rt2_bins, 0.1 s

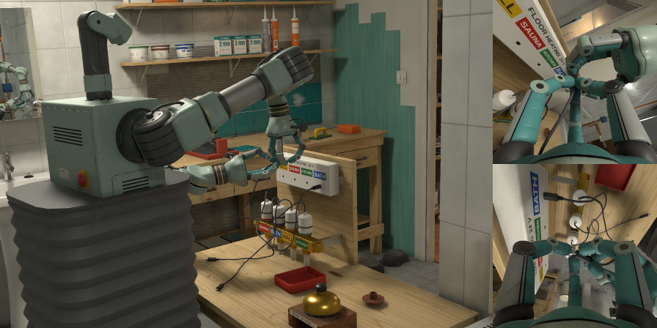R 566 -90 306, 9 -5 -99, -86 50 -10, 12, tips 0 -15 131, 13 7 131, -12 6 132. L 534 -71 311, 85 -52 11, -3 17 98, 2, tips 0 8 143, 8 -4 144, -8 -4 143. Base. Camera -637 -1254 662, 65 73 -20, 74 -67 -6

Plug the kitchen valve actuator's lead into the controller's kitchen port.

0 128 128 128 128 128 128 227 128 127 128 129 129 128 127 129 128 128 128 128 128 128 128 246 128 128 128 128 128 128 128 128 128 128 128 128
